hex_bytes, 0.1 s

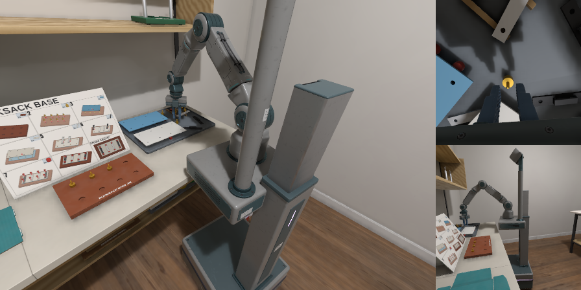R -197 539 1060, 0 100 -1, 100 0 2, 21. Base. Camera 593, 5 56 83, 100 -8 0

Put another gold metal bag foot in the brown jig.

800801851800800800CE5800800800
